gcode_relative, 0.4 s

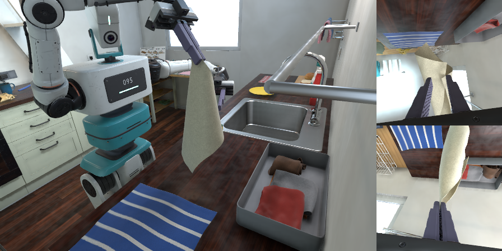R 511 -56 1346, 65 -23 -72, 20 97 -12, 2. L 460 126 1138, 33 -92 -22, 94 34 -1, 32. Base. Camera 823 -566 1444, -52 73 -44, 83 55 -6

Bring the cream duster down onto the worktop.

T1 G91 G1 X3.6 Y-3.6 Z-2.5 A-0.4 B0.0 C-7.4 S0.0
T2 G91 G1 X11.2 Y-27.6 Z13.8 A2.6 B1.2 C4.9 S28.6
